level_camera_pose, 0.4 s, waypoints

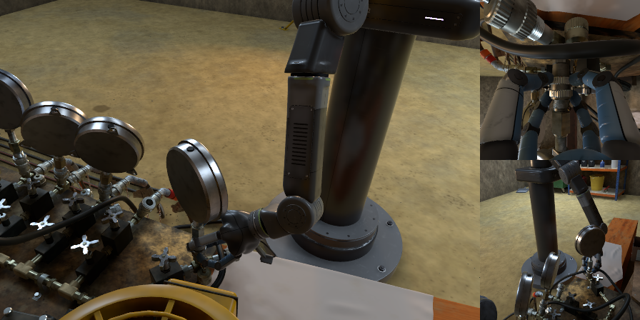R -71 632 542, -78 60 17, -57 -56 -60, 34, tips 0 -23 145, 25 4 144, 3 26 147, -25 -1 146. Camera 993, 1 59 81, 100 -2 0
R482658386422560517443444440034t500500500i500500500m500500500r500500500

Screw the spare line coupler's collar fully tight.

R482658386421559517444442440055t500486502i512496502m496510500r489501500
